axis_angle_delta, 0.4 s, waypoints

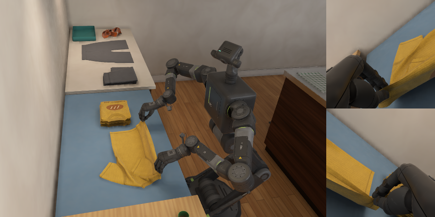R 437 -222 98, 36 -1 -93, 93 0 36, 0, tips 14 42 125, 22 49 125, 8 54 128, -12 47 122, -28 49 109. L 436 211 97, 35 0 -94, -94 0 -35, 0, tips 15 -37 125, 21 -52 126, 4 -53 127, -12 -47 122, -27 -49 109. Base. Camera 730 1217 1153, -23 -80 -55, -97 24 6

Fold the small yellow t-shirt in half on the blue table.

right position: -3.4 -0.1 -3.4; rotation: -0.05 1.00 -0.01 3.3; thumb: 0.6 3.9 -2.2; index: -0.4 -2.2 -1.1; middle: -0.3 -1.6 -0.8; ring: 0.0 0.0 0.0; little: 0.0 0.0 0.0
left position: -3.3 0.0 -3.3; rotation: 0.06 1.00 -0.01 3.0; gripper: 0.0; thumb: 0.5 -4.1 -2.2; index: -0.3 2.5 -1.3; middle: 0.0 1.4 -0.8; ring: 0.0 -0.1 0.0; little: 0.0 -0.1 0.0
base: 0.0 0.0 0.0
